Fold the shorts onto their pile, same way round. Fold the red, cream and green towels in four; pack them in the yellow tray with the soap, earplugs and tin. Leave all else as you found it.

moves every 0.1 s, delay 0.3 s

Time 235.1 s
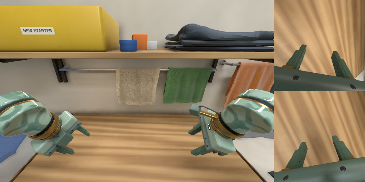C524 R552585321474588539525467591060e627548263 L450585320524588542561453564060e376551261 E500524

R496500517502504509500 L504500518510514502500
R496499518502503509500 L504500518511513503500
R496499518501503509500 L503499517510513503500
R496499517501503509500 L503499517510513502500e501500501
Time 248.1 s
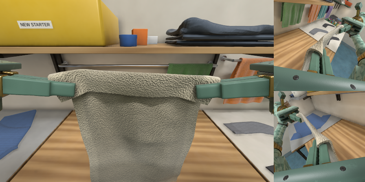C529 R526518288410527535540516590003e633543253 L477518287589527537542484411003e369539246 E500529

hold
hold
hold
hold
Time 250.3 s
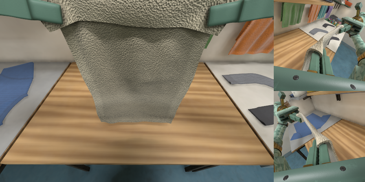C548 R526510291410527535540516590003e633535255 L477510290589527536542484410003e369531249 E500548

hold
R500503500 L500503501
R500507502 L500507503
R500511504 L500511505
R500514506 L500514506
R501517508 L499518508500499500500
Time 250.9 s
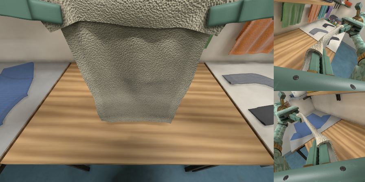C548 R526511291410527535540516590003e633536255 L477511291589527536542484410003e369532249 E500548

R501519510500501500500 L499519510
R500519512 L500519513500499500500
R500518514500502500500 L500519514500499501500
R500517515 L500518515500498501500
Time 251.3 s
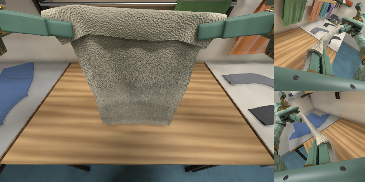C548 R526518294411527535541516590003e634539253 L477518294589527537542484411003e368535248 E500548

R500517516500502499500 L500517516
R500516517 L500516517500498500500
R499516518500501499500 L500516518500498501500
R499515518500502499500 L500516518
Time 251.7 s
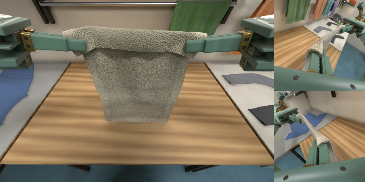C548 R526526301412528538543516589003e634542253 L477526300588528539544484412003e369537249 E500548

R500515517 L500516518499498501500
R500516517499502499500 L500517517499498501500
R500516517499502498500 L500516516499498502500
R500516517498502498500 L500517516498499502500
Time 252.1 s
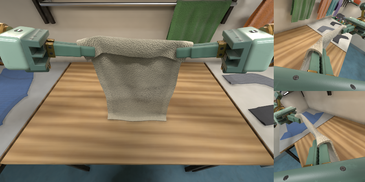C548 R526533308413529540545515588003e633545256 L477533308587529540546485413003e370540252 E500548

R500516516498501498500 L499517517498499502500
R500517516498501498500 L499517516498498502500e504502507
R500517517498502498500 L500517516498498503500e504500508
R500516517498502498500 L500516517498498503500
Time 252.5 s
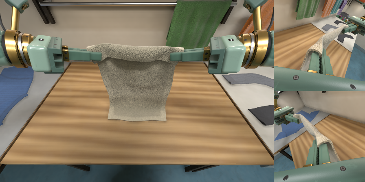C548 R526541316415533541548516586003e631548259 L477541316585533542548484414003e372543256 E500548

R501516517498502497500 L500517517498498502500
R500516517498502497500 L499517516498498502500
R500516517498502498500 L499517516498499503500
R500516517497501498500 L499516517497499503500
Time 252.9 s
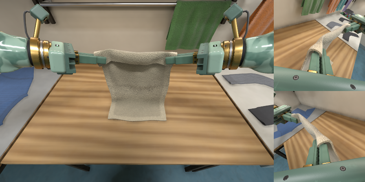C548 R526549323417537541550517585003e628550263 L477548323583537543551483416003e374544260 E500548

R501517517496501497500 L500516518496499503500
R500517517496501497500 L500517517495498503500
R500516517496501497500e492499510 L500517517495498503500
R500516517495501497500 L500516517495499503500
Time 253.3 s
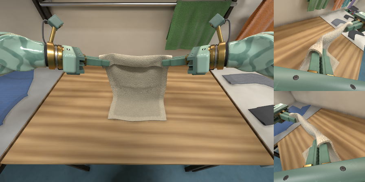C548 R526555330419540542552518584003e626552265 L477555330581541542552482417003e376545263 E500548

R500515517495501497500 L500516517495499503500
R500516517495501497500 L500517517495499503500
R500516517495501496500 L500516517496499503500
R500514516496502497500 L499514515496499503500
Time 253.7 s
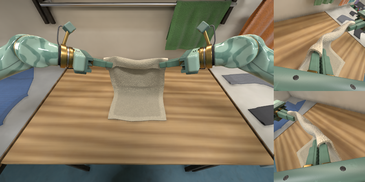C548 R526564338421548539553522582003e621553271 L477564338578548540555478419003e381548270 E500548

R500511514497501498500 L499512513496499503500
R500508510497501498500 L500508510
R500505507 L500505507499499501500
R499502503 L500502503
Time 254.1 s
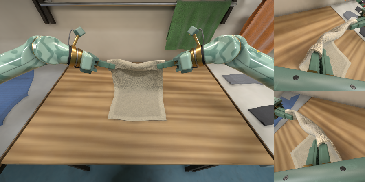C548 R526571346424554537555525580003e617554276 L477571345575554537556475421003e385549274 E500548

hold
hold
L500499499499499500500
hold
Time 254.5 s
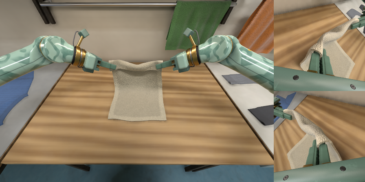C548 R525573348425555536556525579003e616554277 L477573348574556537557475422003e386549276 E500548

hold
hold
R501502497498501499500 L500502497499500500500
R501506495496501499500 L500506495497499500500
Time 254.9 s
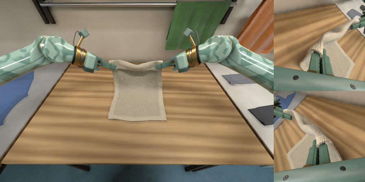C548 R525573348425555536556525579003e616554277 L477573348574556537558474423003e386549276 E500548

R501509492495502499500 L500510492495499501500
R501513490493502499500 L501512489494499501500
R501514486492502499500 L501514486492498501500
R501514484490502499500 L500515484491498501500
R502513482490502499500 L500513482490499501500
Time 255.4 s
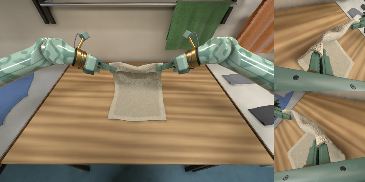C548 R526576346426558534558529576003e616555276 L477576346573558535559471424003e386550275 E500548

R502512480490501499500 L500511480490499500500
R502511479490500499500 L501510478490499500500
R501510478490500500500 L500509478491499500500
R501509477490500500500 L500509478490500501500
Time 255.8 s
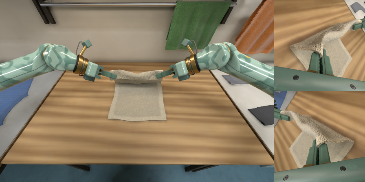C548 R526582339428564528561538570003e618555274 L477582339572563528561462430003e385550274 E500548

R501509477490500500500 L501509477490500501500
R501509478490501499500 L501509478490500500500
R501510478490501499500 L500511478490500500500
R501511479489500499500 L500511479488499500500
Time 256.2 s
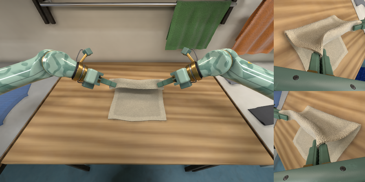C548 R527586330428567519561547564003e620556272 L477586330571567520562453437003e383551272 E500548

R501512479487500499500 L500511479487499501500
R500512479486500499500 L500512479486499501500e499499500
R500512479486501499500 L500512480487500501500
R500512479486501499500 L500513480487500501500
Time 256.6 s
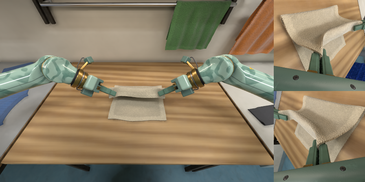C548 R527591321429570509562556555003e621557270 L478591321571570509562444446003e382552270 E500548

R501512481487500499500 L500512480487499501500
R501512482488500499500 L500512481487499501500
R500511485490501499500 L500510484489499501500
R500508488492501500500 L501507489492500500500
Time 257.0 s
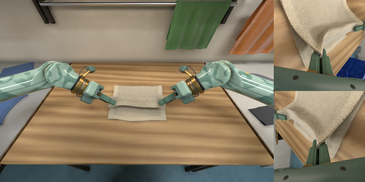C548 R527596312430572495564565542003e622559269 L478596312570571496563435458003e382553270 E500548

R500505492494500500500 L501505492494500500500
R500502496 L500503496
R500500498
hold
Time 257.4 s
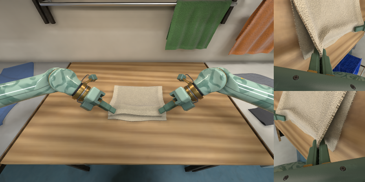C548 R528601306431571486564570532003e621560269 L478600306570570487564430468003e382554270 E500548

hold
R500499500500500500519 L500500499500500500519
hold
hold
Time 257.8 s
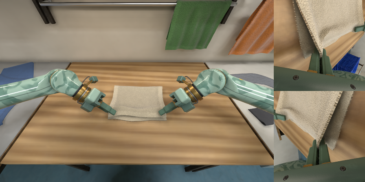C548 R527601306431571484564570531003e621560269 L478601306569570485564430469003e382555270 E500548

L500499500
hold
hold
hold
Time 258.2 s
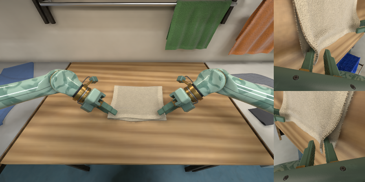C548 R528601306431571484564570531022e621560269 L478601305569570485564430469022e382555270 E500548

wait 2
R504500499 L496499499
R508500499 L492499499
R513499500 L487499499
R517498500 L483498500
R517497500 L483497500
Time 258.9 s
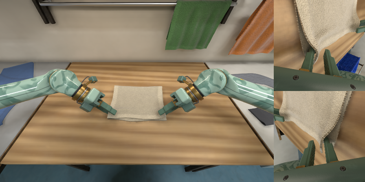C548 R529601306431571484564570531022e622560268 L476601305570570485564430469022e382554269 E500548

R516497500 L484497499
R514497499500501498500 L485496499500499503500
R514495499500501495500 L486494499500499506500
R513491498501500493500 L488491498500499507500
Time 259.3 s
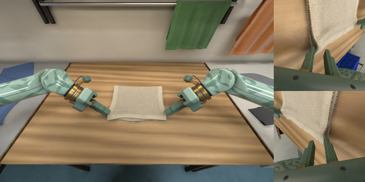C548 R536600306431571485564570531022e626558264 L469600305570570485564430469022e378553265 E500548

R512489498501501492500 L488488498501500507500
R511486497500501492500 L489485497501500507500
R510484497500501493500 L490484497500499507500
R507485497500500494500 L493486497500499506500
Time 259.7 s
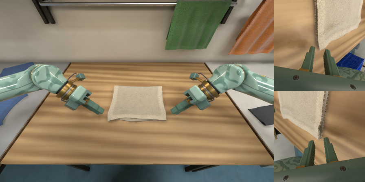C548 R542597305437577486571564531022e628554262 L464597305563577487571436470022e376549263 E500548

R504489498500500496500 L496489498500500504500
R502494499500500498500 L498494499500500502500
R501498499 L500498499500500501500
hold
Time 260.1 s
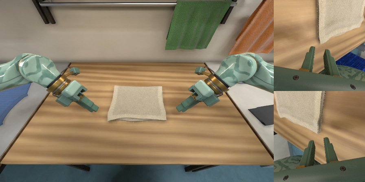C548 R545591305444582487576557530022e628550263 L460591304557582488576443470022e375545263 E500548

hold
R498499500501501499540e499495502 L502498503500499501540
R496497499501502497540 L505496508500499503540
R493495499502502495540 L508495512500498505540
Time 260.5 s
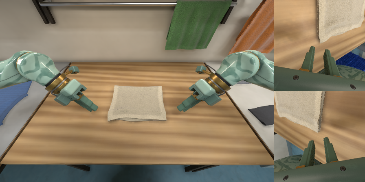C548 R545591304444582487576557530022e628550262 L460591304556582488577443470022e376545263 E500548

R491494498502503494537 L510494516500497506535
R489494498503505493500 L513494520500496507500
R488494498503506492500 L515493522500495509500
R487495499503506492500 L516494521500495509500
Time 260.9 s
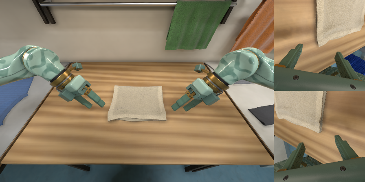C548 R542589304449586490581551529097e627548265 L463589309551585489581448473097e380543269 E500548

R486494499503505492500 L517494522500495509500
R486495499503505491500 L517496521500496509500
R485497499503505491500 L518497520501496509500
R485498500503506491500 L518498519501495509500
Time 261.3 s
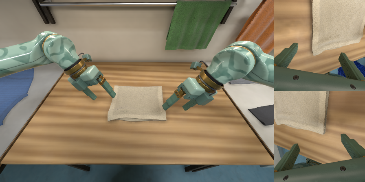C548 R537587304459591498589540523098e622545272 L470587318540591491589459479097e390539280 E500548

R485499500504506492500 L519498519500495509500
R483500500504505493500 L521499519501496509500
R481500501503504493500 L522501519502496508500
R480501502503505493500 L524501519502496507500
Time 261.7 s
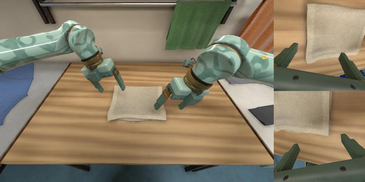C548 R530586304472596505595527517098e614542280 L478586327528596493595471485097e403535289 E500548

R479501503504505494500 L526502520501496507500
R478502503504505494500 L527503519501495507500
R478503503503504494500 L527504518502496507500
R479504502503504493500 L525504516502496507500
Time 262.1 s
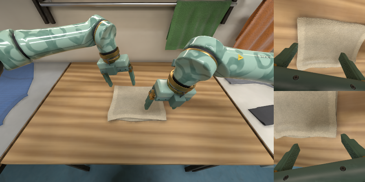C548 R522587305483598512598516511098e603539289 L488586336517598496598483491097e420531296 E500548

R482504502504505494500 L523505514502496507500
R485505502504505494500 L519506510502496507500
R488506502504504494500 L515507506502496506500
R490511501502503496500 L511512503501497504500
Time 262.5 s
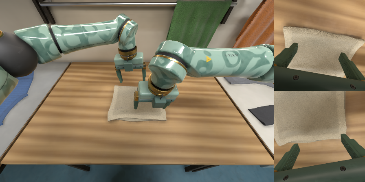C548 R513588306493598517600506505098e589536295 L499589343506600498600493497097e439530299 E500548

R491517499 L508518501
R493522499 L506522500
R496523499 L504523499
R497519499 L502520499
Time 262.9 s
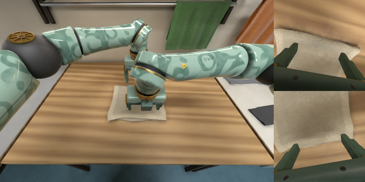C548 R508593307500598520600500500098e580536298 L504594345500600499600500501097e449533299 E500548

R498514499 L501514499
R500507499 L500507499
hold
hold
